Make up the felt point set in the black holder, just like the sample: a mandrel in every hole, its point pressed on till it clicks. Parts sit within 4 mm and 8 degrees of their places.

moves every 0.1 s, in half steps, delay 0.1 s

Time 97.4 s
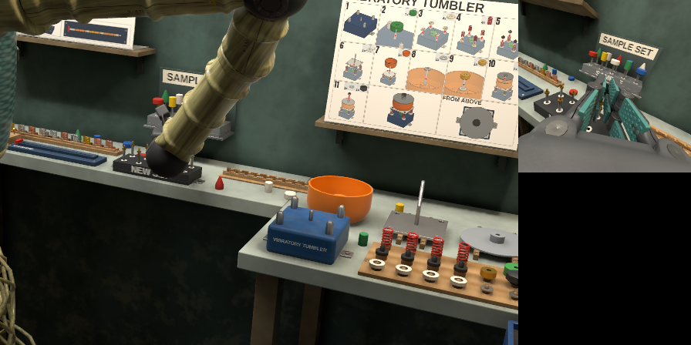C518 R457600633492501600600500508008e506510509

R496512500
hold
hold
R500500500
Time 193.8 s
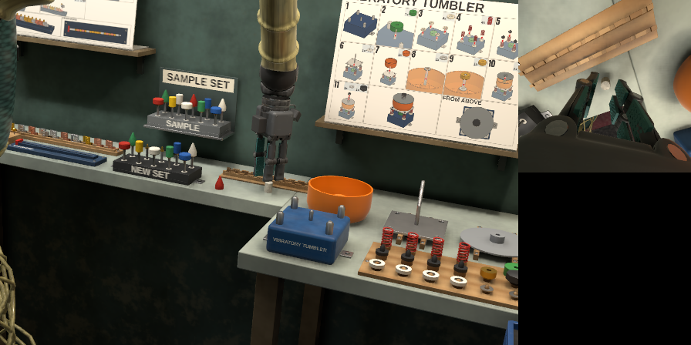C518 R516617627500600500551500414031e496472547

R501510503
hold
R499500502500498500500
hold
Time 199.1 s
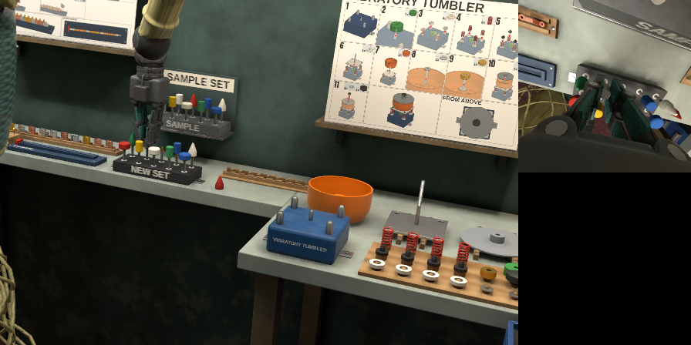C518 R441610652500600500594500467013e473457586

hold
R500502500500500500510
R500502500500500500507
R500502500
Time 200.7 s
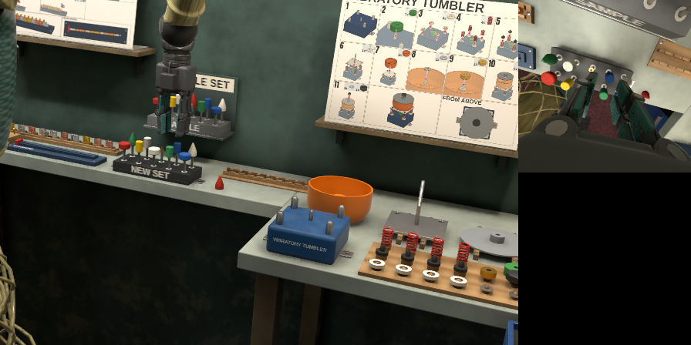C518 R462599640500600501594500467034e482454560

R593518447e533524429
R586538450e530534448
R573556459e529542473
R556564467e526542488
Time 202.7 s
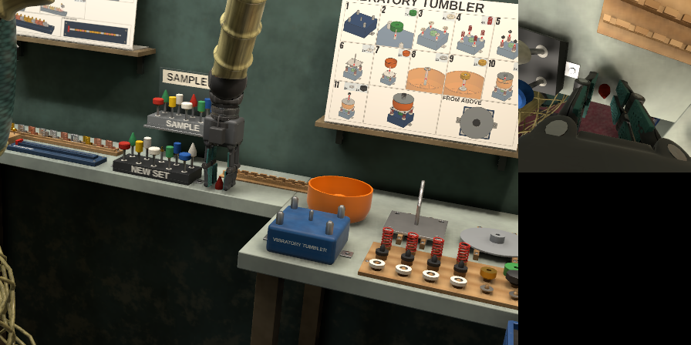C518 R487624626500600500594500467034e495473552

hold
hold
R499500502500500500466
hold
R500500500
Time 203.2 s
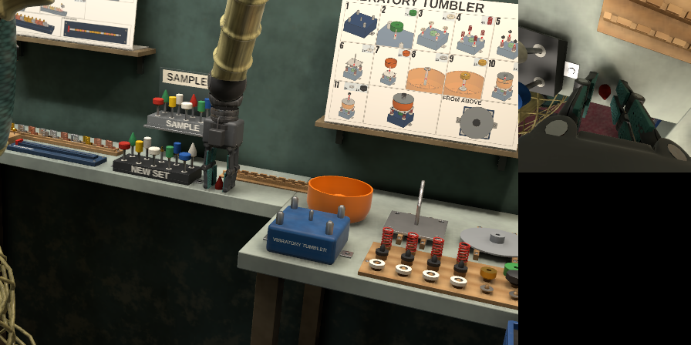C518 R487625626500600500594500467022e495473552

hold
hold
hold
R499490502
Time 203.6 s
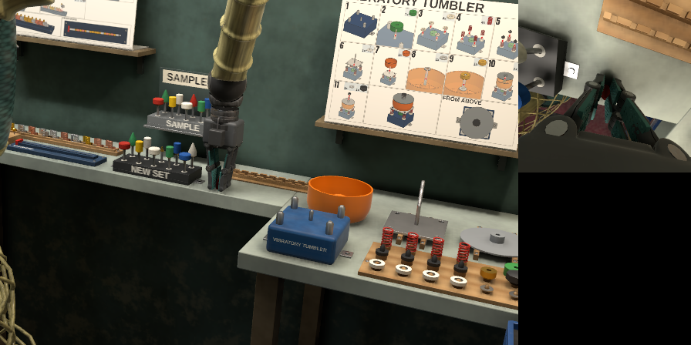C518 R487625626500600500594500467013e495473552

R500474500e492482495
R500456500
R497444501
R486440508
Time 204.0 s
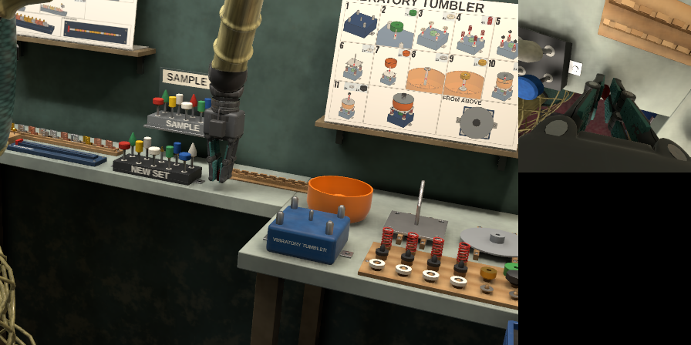C518 R487616626500600500594500467013e493468548

R467438522
R450438534e473456516
R439434540e468452525
R433440543e469458530
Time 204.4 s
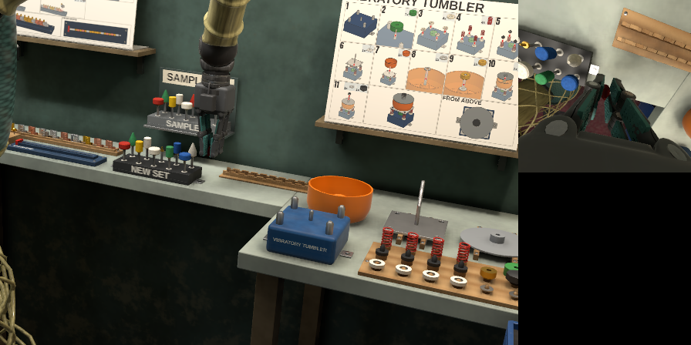C518 R477603632501600500594499467013e488458550

R426452546e471468538
R421474549e472478556
R417498552e474490571
R421514550e474498578
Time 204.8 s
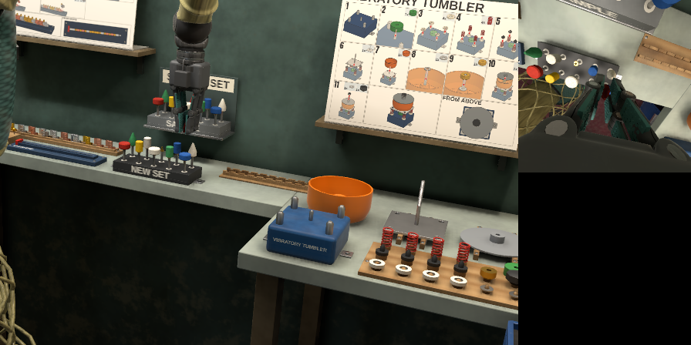C518 R461597643501600500594499467013e481452562

R434524541
R456530529
R478536512
R493534503
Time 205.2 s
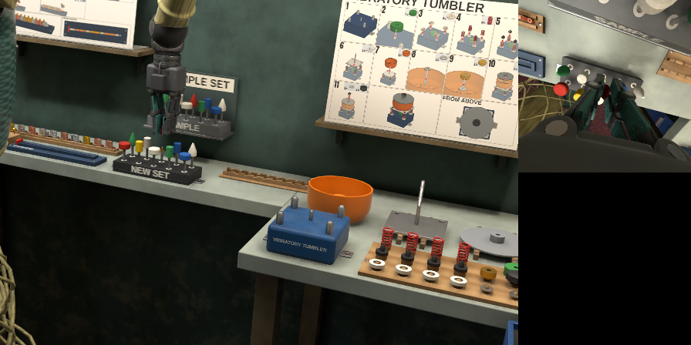C518 R450603649500600500594500467013e478455575

R500526500
R500514500
hold
hold
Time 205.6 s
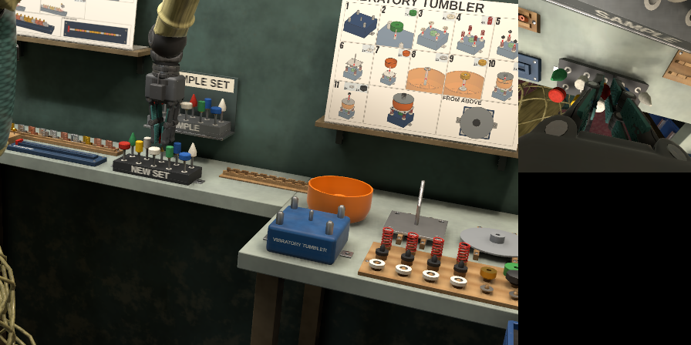C518 R450607649500600500594500467014e478457577

R500500500
hold
hold
hold
R500502500e494496506
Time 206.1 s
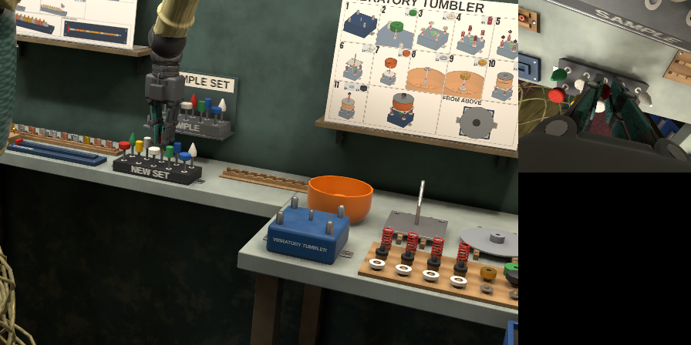C518 R450607649500600500594500467015e478457577

R500506500
R500508500
R500508500
R500508500
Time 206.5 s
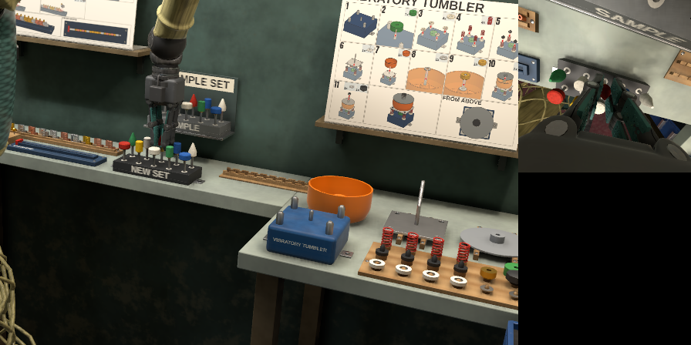C518 R450608649500600500594500467015e478457578

R500510500
R500510500
R500510500
R500508500
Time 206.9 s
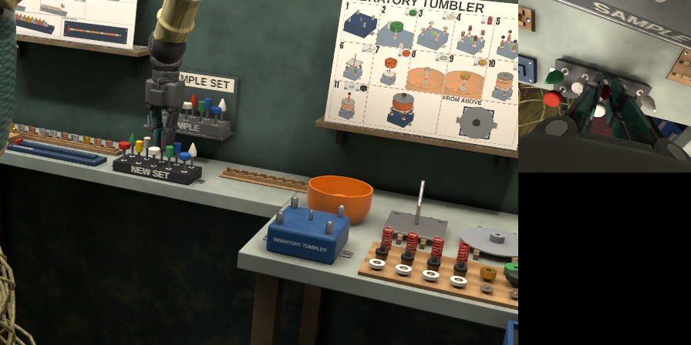C518 R450611649500600500594500467015e478459579

R500508500
R500508500
hold
hold
R500500500
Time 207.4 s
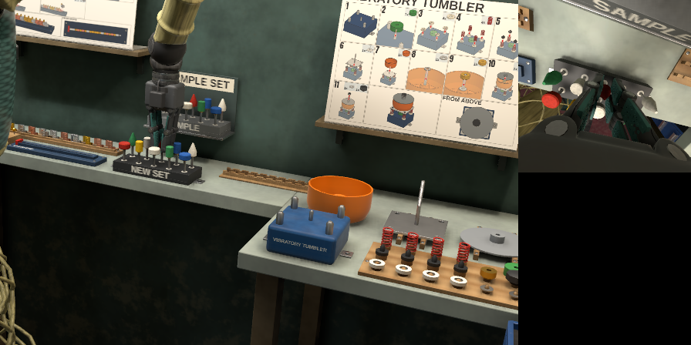C518 R450611649500600500594500467015e478459580

hold
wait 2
R500500500500500500510
R500500500500500500507
hold
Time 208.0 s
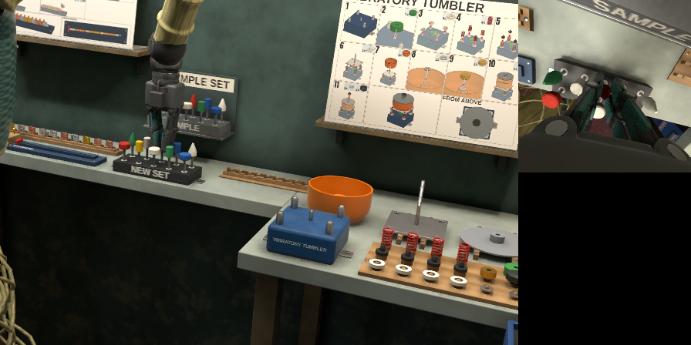C518 R450611649500600500594500467021e478459579

hold
R499496502
R499484502
R500470500
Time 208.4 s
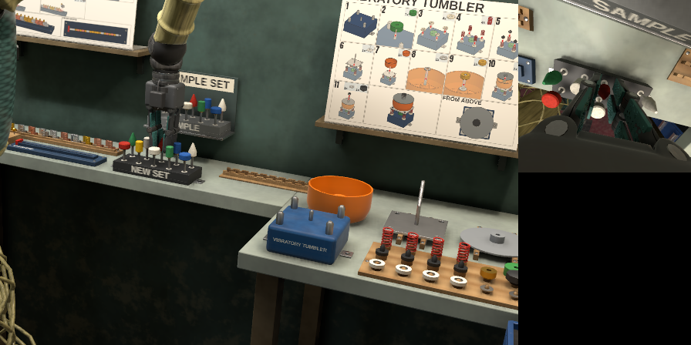C518 R450611649500600500594500467022e478458579

R498460499
R498458496e493472474
R496458488504500498500
R492460471510500495500
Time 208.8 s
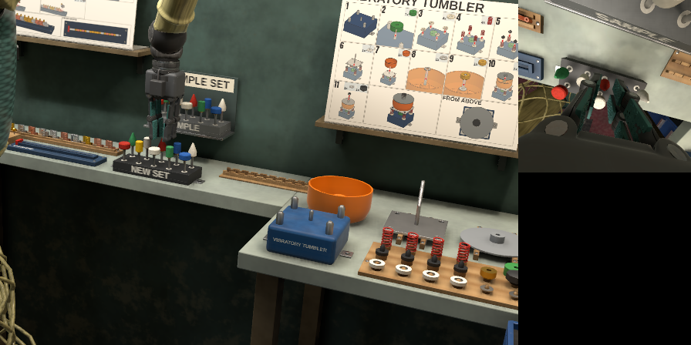C518 R450602648500600501594500467023e477452573

R487460446521500492500
R479458428527500491540
R477452421527500491540
R476450433521500492540
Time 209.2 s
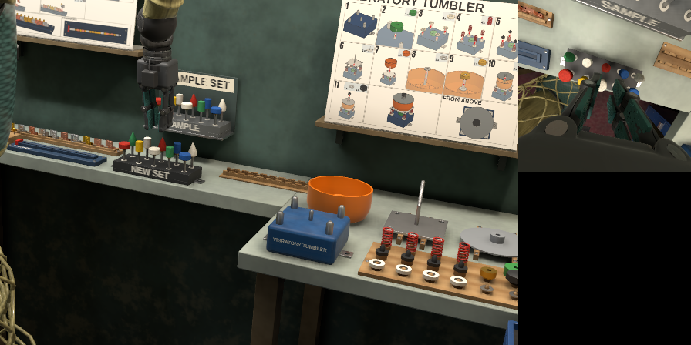C518 R447593636506598517594500467032e466435561

R485458457511500498540
R494472480503500499540
R500486493500500500535
hold
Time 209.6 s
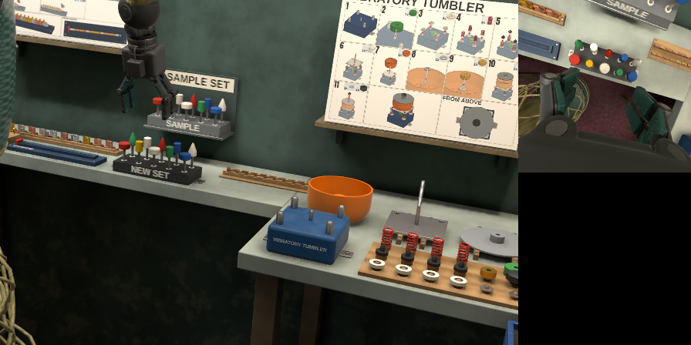C518 R444585628509596525595500467111e462429551

hold
hold
hold
hold
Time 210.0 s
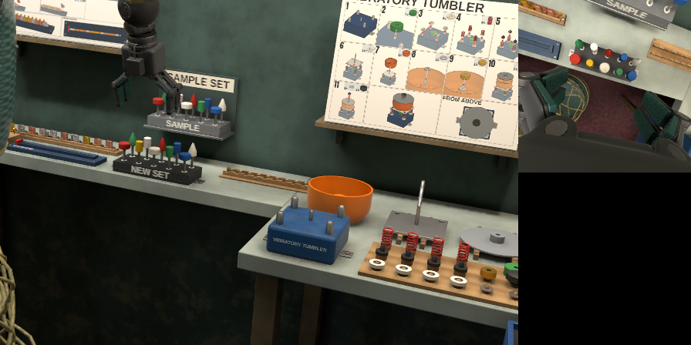C518 R444585628508597525595500467112e462429551

hold
hold
hold
hold
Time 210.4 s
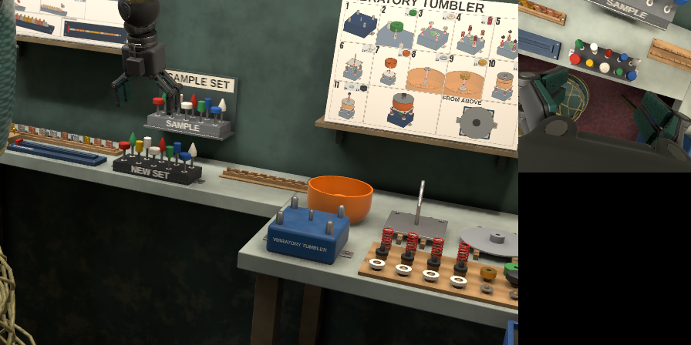C518 R444585628508597525595500467112e462429551

hold
hold
hold
hold
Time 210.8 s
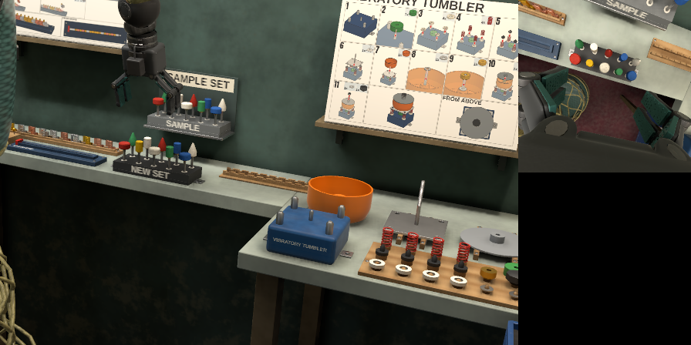C518 R444585628508597525595500467112e462429551

hold
hold
hold
hold
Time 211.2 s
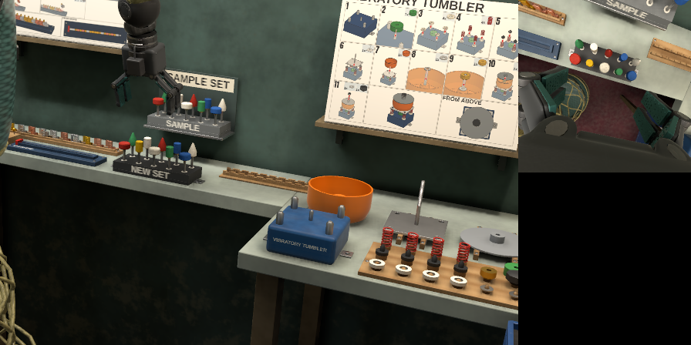C518 R444585628508597525595500467112e462429551

done
